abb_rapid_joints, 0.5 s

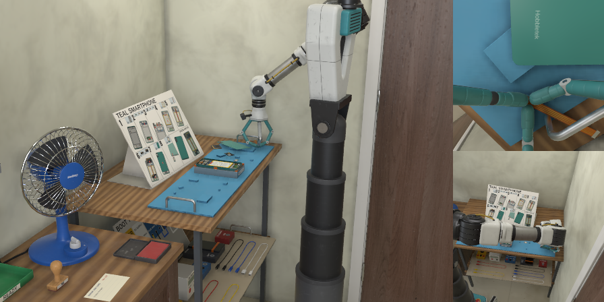R joints 59 65 -101 81 81 -50 81, 473 -534 -12, 0 0 -100, 51 -86 0, 4, tips 0 -7 166, 8 4 167, -9 4 167. Torso joints 547. Base. Camera -507 1681 809, 43 -84 -32, -89 -46 1
MoveAbsJ [59.3,64.7,-100.6,81.4,80.5,-50.5,80.9], vmax, fine, tool0;
g_MoveTo 4.5;
Set_thumb [0.0,-7.3,166.2];
Set_index [7.9,3.9,167.4];
Set_middle [-8.9,4.1,167.4];
Set_torso [547.1];
Set_base [0.0,0.0,0.0];

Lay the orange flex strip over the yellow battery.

MoveAbsJ [60.3,65.9,-100.2,84.3,79.4,-52.0,82.7], vmax, fine, tool0;
g_MoveTo 0.0;
Set_thumb [0.0,-4.3,164.3];
Set_index [2.6,1.2,164.7];
Set_middle [-2.4,1.1,163.9];
Set_base [0.0,-0.1,0.0];
